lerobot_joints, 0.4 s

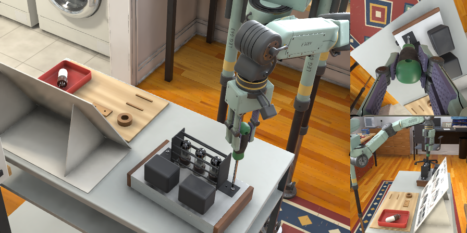R joints -54 120 82 70 63 106 -75, 764 125 233, 0 0 -100, 79 -61 0, 31. Torso joints 609. Base. Camera 1631 356 1037, -69 -32 -65, -45 89 4
{"j1.pos": -53.7, "j2.pos": 120.1, "j3.pos": 81.9, "j4.pos": 70.5, "j5.pos": 63.3, "j6.pos": 106.3, "j7.pos": -75.2, "grip.pos": 26, "t1.pos": 608.8, "forward.pos": 0.0, "left.pos": 0.0, "turn_left.pos": 0.0}

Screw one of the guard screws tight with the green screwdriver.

{"j1.pos": -54.2, "j2.pos": 119.8, "j3.pos": 82.1, "j4.pos": 71.6, "j5.pos": 63.3, "j6.pos": 105.6, "j7.pos": -104.4, "grip.pos": 16, "t1.pos": 607.3, "forward.pos": 0.0, "left.pos": 0.2, "turn_left.pos": 0.0}
